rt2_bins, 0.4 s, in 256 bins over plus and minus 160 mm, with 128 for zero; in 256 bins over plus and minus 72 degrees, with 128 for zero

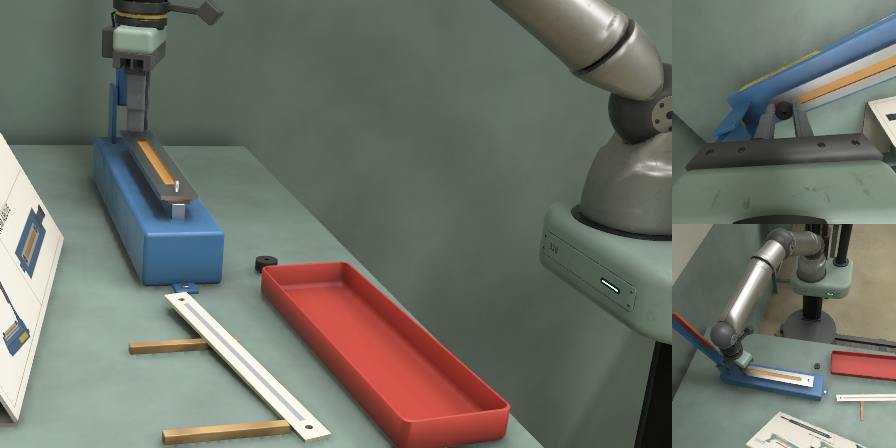R 691 -165 107, 0 0 -100, 33 94 0, 24. Camera 916 1164 422, -34 -89 -31, -94 33 9

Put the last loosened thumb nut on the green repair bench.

0 128 128 128 128 128 207 254
